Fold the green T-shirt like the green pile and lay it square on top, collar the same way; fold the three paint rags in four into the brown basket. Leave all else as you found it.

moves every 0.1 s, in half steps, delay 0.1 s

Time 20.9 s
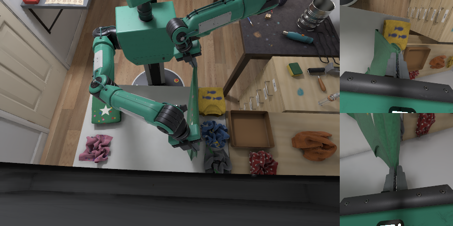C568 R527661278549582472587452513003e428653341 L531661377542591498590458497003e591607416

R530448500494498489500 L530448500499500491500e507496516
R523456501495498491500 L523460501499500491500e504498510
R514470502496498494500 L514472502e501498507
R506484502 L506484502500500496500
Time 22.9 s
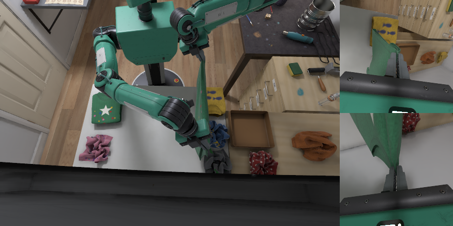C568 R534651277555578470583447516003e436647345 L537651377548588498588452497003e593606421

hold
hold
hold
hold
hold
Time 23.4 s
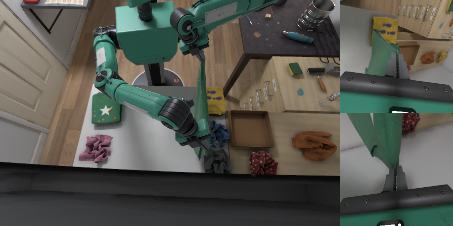C568 R534651277555578470583447516003e436647345 L537651377548588498588452497003e593606421

hold
hold
hold
hold
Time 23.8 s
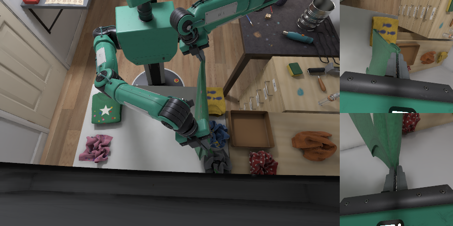C568 R534651277555578470583447516003e436647345 L537651377548588498588452497003e593606421

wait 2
R497500503 L497500503
R493508501 L492510503
R487520501 L486520503
R476532501503500499500 L480532501502500501500
R469540502 L473540502
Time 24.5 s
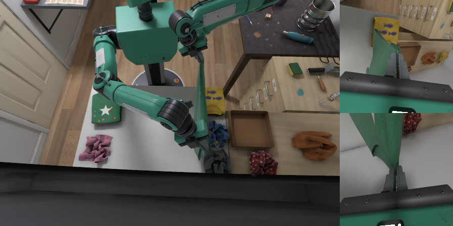C568 R532655277555578470583447516003e431651343 L535655377548588498588452497003e592606419

R466542503504500500500 L467540502
R464538505 L462538504503500499500
R459534505504500502500 L459534505
R455534503 L457534504503500499500
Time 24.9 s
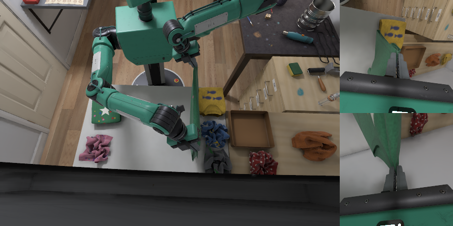C568 R525663277555578472583447515003e424656340 L529663377548588499588452496003e588605414

R455532503504500502500 L457532504504500502500e464492468
R457532504504500502500 L457532504
R457532504504502502500 L457532504502500501500
R457532504504502502500 L457534504502500501500
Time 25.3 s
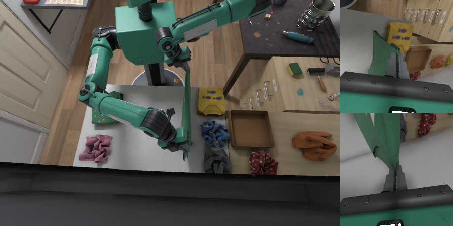C568 R515671278554580473584448513003e412663337 L519671377548588501588452495003e578603406

R458534502506500502500 L457534504504500502500
R458532502 L459532505
R457534504504500502500 L459532505501500503500
R456532506505500504500 L457532504501500503500
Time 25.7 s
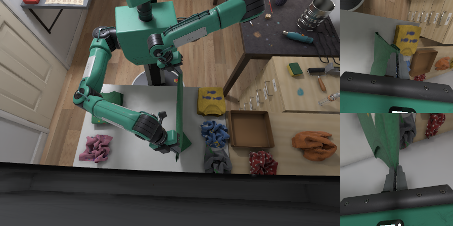C568 R508678278553581475585448511003e405666337 L511678378547588503588453494003e572603400

R459532505 L457534504502500501500e456502469
R460534503504500502500 L459534505502500501500e456504469
R457534504506500502500 L459532505504500502500e459508468
R457532504506502502500 L457532504
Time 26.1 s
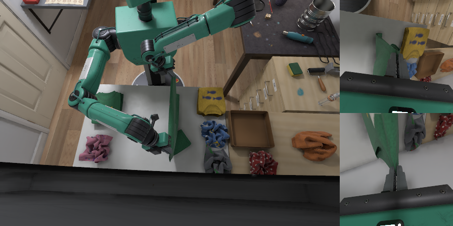C568 R499685278551583478586450509003e397671337 L502685378546589504589454494003e563603394

R460532503504502502500 L459534505501500503500
R460532503504500502500 L459534505501500503500
R460534503504500502500 L460534503
R460534503503500503500 L460534503504500502500
